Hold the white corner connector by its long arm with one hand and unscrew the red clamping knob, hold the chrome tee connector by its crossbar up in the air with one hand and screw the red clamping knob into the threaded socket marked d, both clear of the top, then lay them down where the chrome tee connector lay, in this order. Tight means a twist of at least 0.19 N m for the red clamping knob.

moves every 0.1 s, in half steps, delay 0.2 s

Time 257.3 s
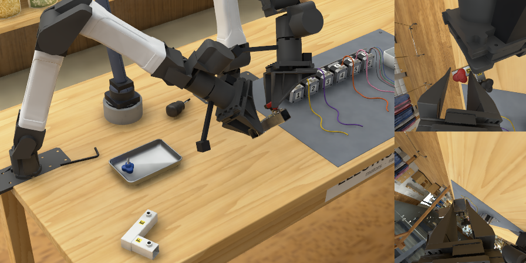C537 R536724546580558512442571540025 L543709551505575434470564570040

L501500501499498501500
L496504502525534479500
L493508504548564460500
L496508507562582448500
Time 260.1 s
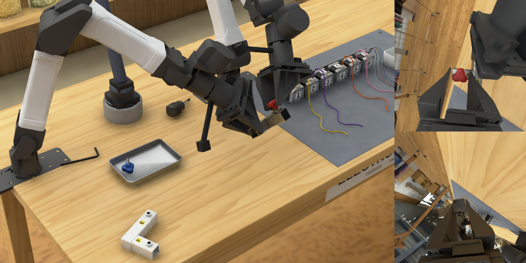C537 R536724546580558512442571540025 L543709551511564424445568549030

L497504503559580448500
L500504506566590444496
L502504507564590443500
L503504506563588444500
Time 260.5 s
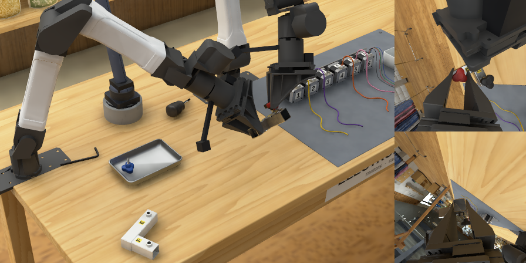C537 R536724546580558512442571540025 L542710552503585447497553584029

L504504504558582447500
L506502503545564460500
L506502500529540475511
L500500497501504499500
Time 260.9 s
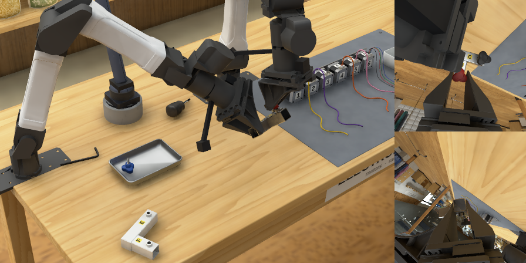C537 R536724546581558512443571540025 L543711553516597481558506581029

L498500496475468521500
L496496496453438538500
L497494494440420550500
L497492494434412556500
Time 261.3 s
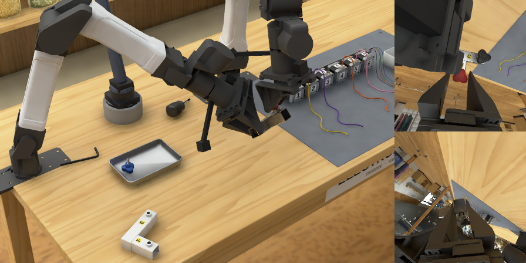C537 R536724546581558512443571540025 L543712553514596478553512584040

L497492494433410558500
L498492496437414556500
L501494499444422552500
L503496500458442540500
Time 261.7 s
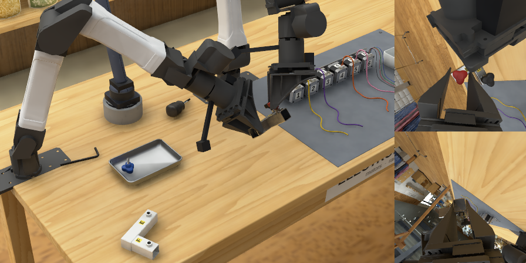C537 R536724546581558512443571540025 L543710551504581441485559579040

L501498501471462525485
L500500503499498501500
L500502503523532478500
L497504503547564459500
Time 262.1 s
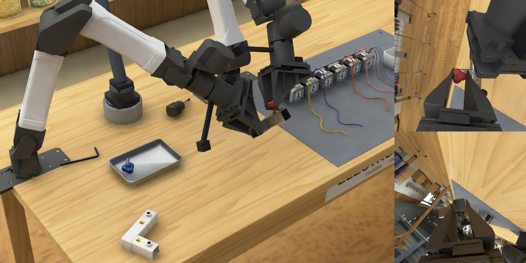C537 R536724546581558512443571540025 L543709551510565425446567551028

L499506504559582448500
L502506504564590443500
L503504503564590443500
L504504504562588443500
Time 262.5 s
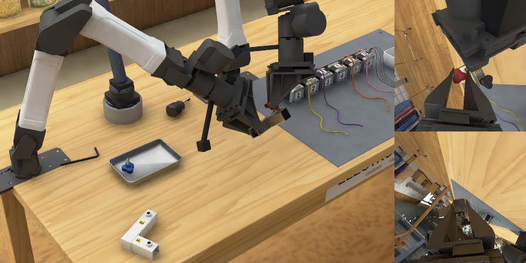C537 R536724546581558512443571540025 L542710552503585447496553585027

L504502501556582448500
L504502498542564460500
L504500496526540475513
L501498493499504499500
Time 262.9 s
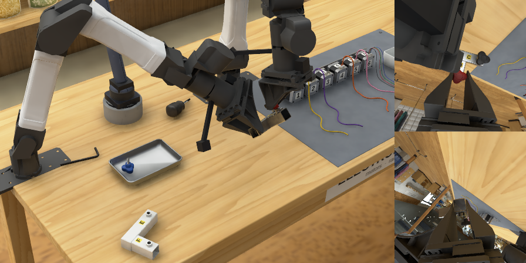C537 R536724546581558512443571540025 L543711553517597481559505581027

L500498492475468521500
L496496493452438540500
L496496493441420552500
L497492494433410558500
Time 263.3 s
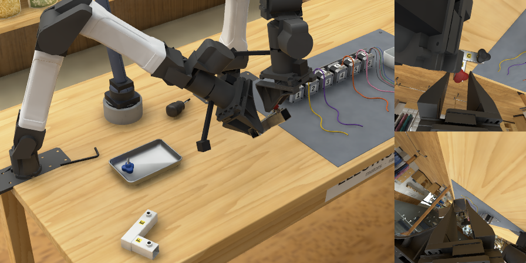C537 R536724546581558512443571540025 L543711553515596478554511584040

L500492494434410556500
L500494497437416556500
L501496499442422553500
L501498501456440541500
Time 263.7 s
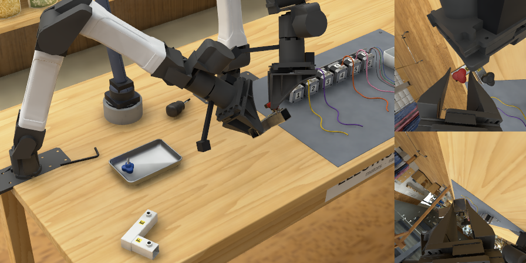C537 R536724546581558512443571540025 L543710551504581441485559580040

L501498501473462524485
L500500500499498501500
L499502501525532479500
L493506502547564459500
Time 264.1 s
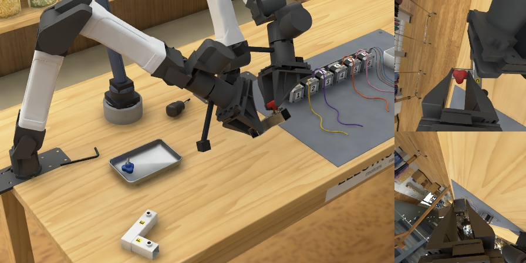C537 R536724546580558512442571540025 L543709551511565425447568551029

L495506506559580448500
L496506507566590444496
L499506507566592444500
L502504507565588445500
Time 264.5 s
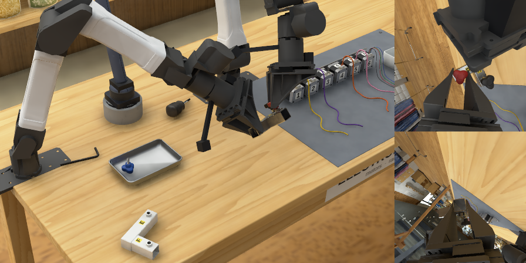C537 R536724546580558512443571540025 L542710551504584447496554584028

L503504506558580450500
L504502504545564460500
L504500501529540475512
L500498497501506499500
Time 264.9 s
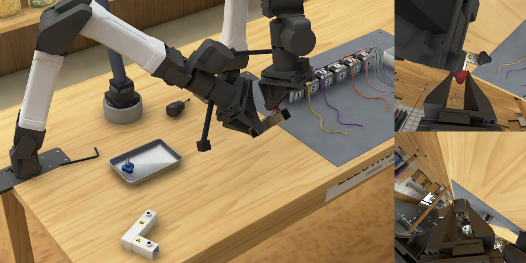C537 R536724546581558512443571540025 L543711553517597481558506581028

L500498494475470521500
L497496494452438540500
L497494494440418550500
L497492494434410556500
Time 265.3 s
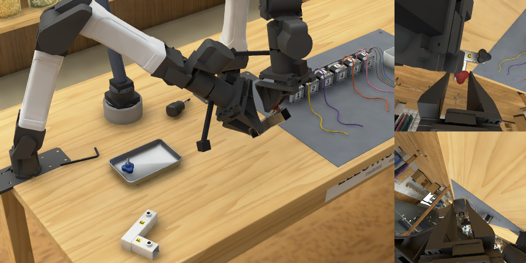C537 R536724546581558512443571540025 L543711553514596478554511584040

L497492494433412558500
L500494497436414557500
L503496500442422553500
L503496500456440538500
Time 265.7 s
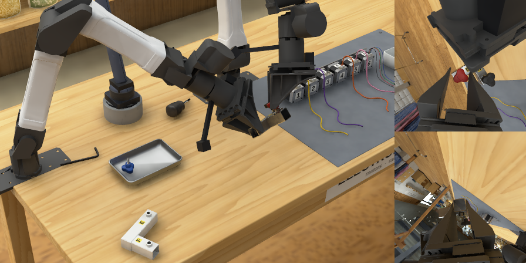C537 R536724546581558512443571540025 L543710551504581441485559580040

L501498501473462524485
L501502501499498501500
L499506501525534479500
L494510503548564460500
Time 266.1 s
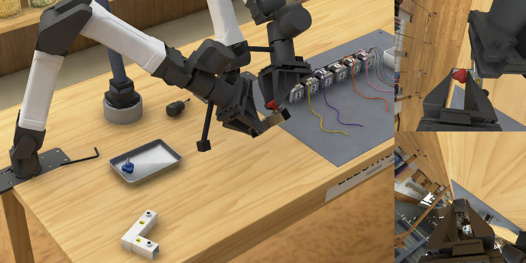C537 R536724546580558512442571540025 L543709551511565425447568550028

L495512506562582448500
L499510507567590442497
L502510507567592442500
L503508508563588444500
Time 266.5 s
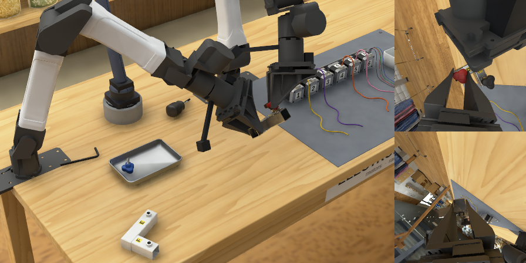C537 R536724546580558512442571540025 L542710551503584446496554584028

L506506505560582447500
L507504504547564459500
L507502501533544471512
L504500498514524485500
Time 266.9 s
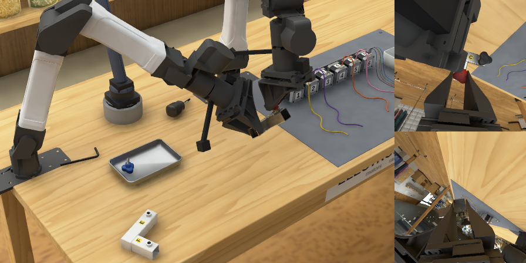C537 R536724546580558512442571540025 L542711553516597481558507581028

L503500497503508494500
hold
hold
hold
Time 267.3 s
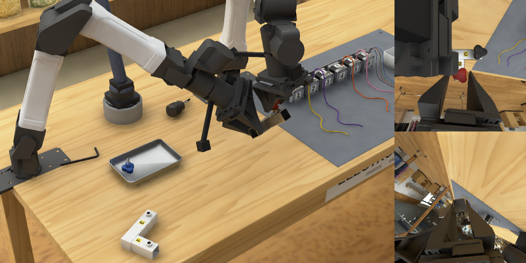C537 R536724546580558512442571540025 L543711553522597487569494572040

L500498500486482512500
L500498500471460525500
L499496499453434541500
L498494496441418552500
L500492494433410558500
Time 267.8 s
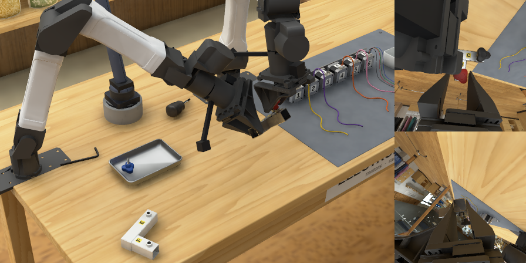C537 R536724546580558512442571540025 L543711553516597480559506581040

L500490494434412556500
L500492494437414556500
L500496497441422552500
L500498500455440540500
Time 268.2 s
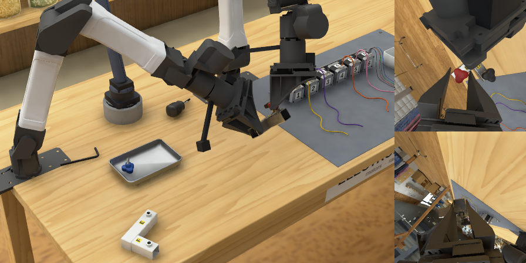C537 R536724546580558512442571540025 L543710552504584446495554584040

L501498501474462525485
L503500500499498501500
L501504501523532478500
L496506502545564460500
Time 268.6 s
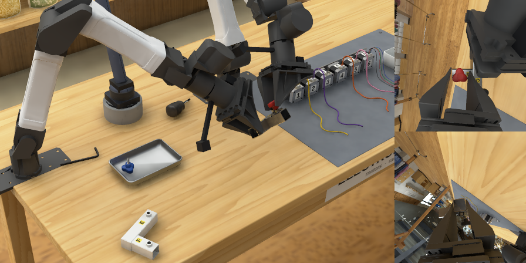C537 R536724546580558512443571540025 L543709551510565425447567551029

L499506504560582447500
L500508506564590443500
L503506506566590441500
L504506507563588444500
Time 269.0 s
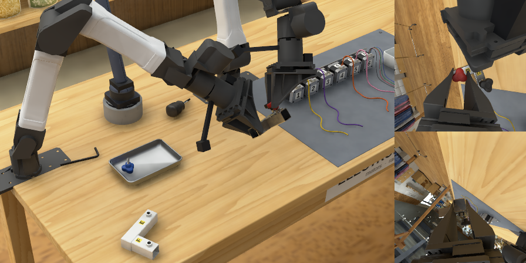C537 R536724546580558512443571540025 L542710551503582442487558581028

L507504507558582447500
L507504504544564459500
L504502501527540474512
L501500499503504497500
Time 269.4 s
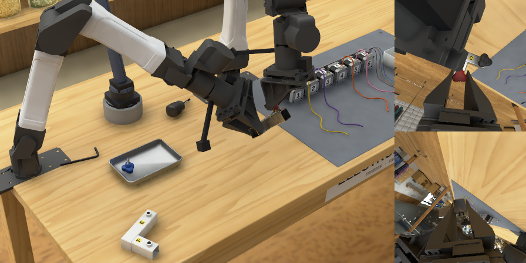C537 R536724546581558512443571540025 L543711553514596477553512584028

L500498497477468519500
L497498494455440540500
L497494494441420552500
L498492493434410556500
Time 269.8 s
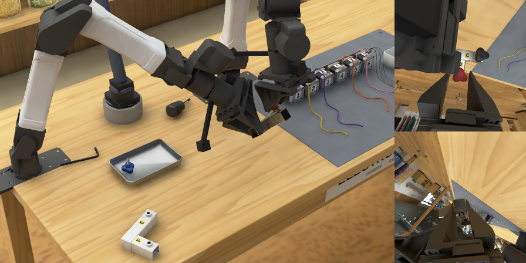C537 R536724546580558512443571540025 L543711553517597480558506581040

L497490492433410558500
L498492496434414556500
L501496499442422550500
L501500501455440540500
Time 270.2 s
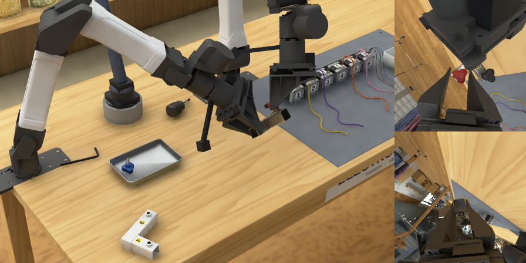C537 R536724546580558512443571540025 L543710551504584446494554584040

L501500501470460529500
L501500501484478515500
hold
hold
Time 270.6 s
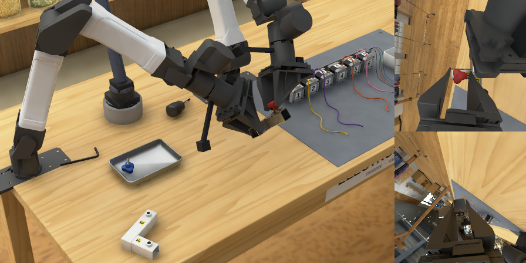C537 R536724546580558512443571540025 L543709551511565425446567550040

hold
L499502501515520487485
L496504502532544472500
L496500499548566457500
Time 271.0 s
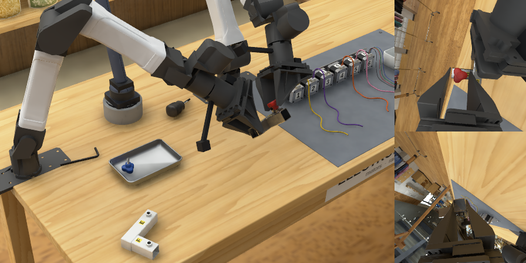C537 R536724546580558512443571540025 L543709551512563423443568546040

L496504504560580450500
L497504506565588445500
L497504506566590444496
L500504506565588445500
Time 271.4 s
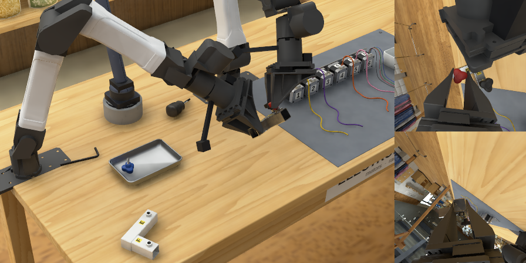C537 R536724546580558512442571540025 L542710552504582443488558581028

L502502504558580450500
L501502501544564462500
L500500500527540476512
L499498499500504500500
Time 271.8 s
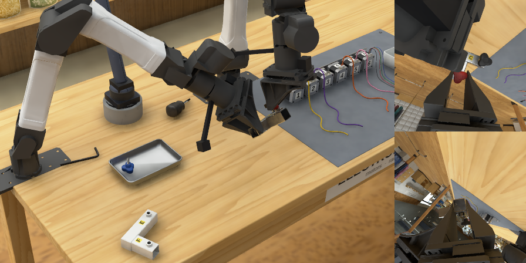C537 R536724546580558512443571540025 L543711553515596478554511584028

L497498494475468524500
L496498493453438541500
L497494494438420552500
L498490496433410558500
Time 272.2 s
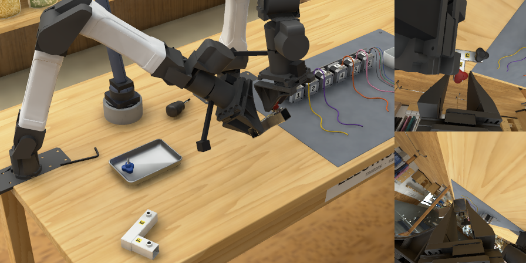C537 R536724546581558512443571540025 L543711553517597481558506581040

L500490492433410558500
L501492493438416555500
L503496497441420552500
L503498500456440541500
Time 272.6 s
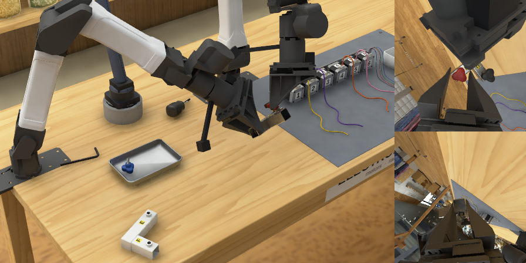C537 R536724546580558512443571540025 L543710552504584446495554584040

L501500501473462526485
L500500500500500500500
L499504504523534478500
L494508503547564459500
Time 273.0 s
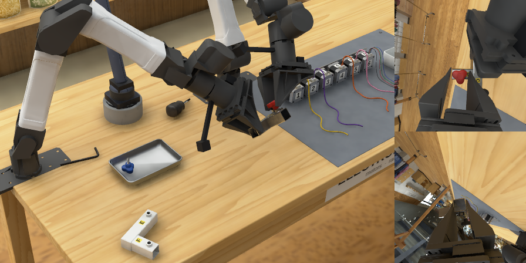C537 R536724546580558512442571540025 L543709551510565425447567551028

L495508506559582448496
L499508507567590442500
L500508508567590442500
L503506508564588443500
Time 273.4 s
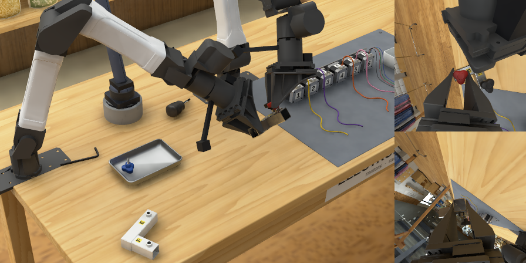C537 R536724546580558512442571540025 L542710551503581442487558580028

L507504507560582447500
L507502504547564459500
L506500503527540474512
L503498497500504497500
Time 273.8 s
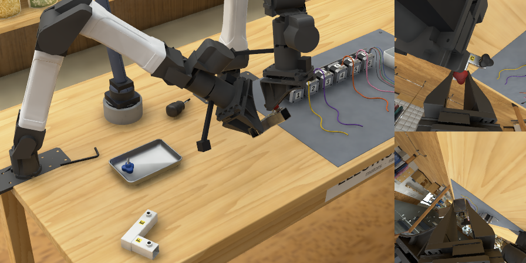C537 R536724546580558512442571540025 L542711553514596477553512584028

L500496494475468521500
L498496493453438538500
L497494494440420550500
L498492493433410558500
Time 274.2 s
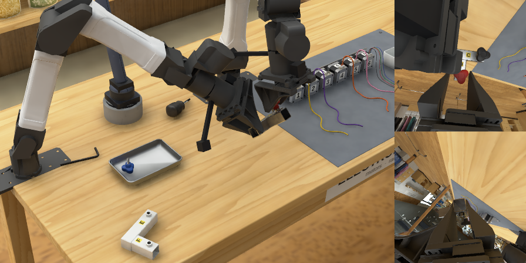C537 R536724546581558512443571540025 L543711553517597481558506581040

L498492493434412559500
L500494494437414556500
L501496499441420552500
L503496500455438540500
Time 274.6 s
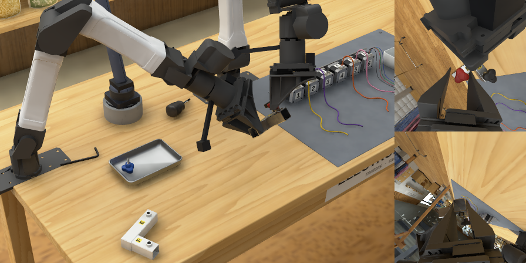C537 R536724546580558512443571540025 L543710551504584446495554584040

L501498501473462526485
L501500501499500501500
L499504501523534478500
L494508503547564459500
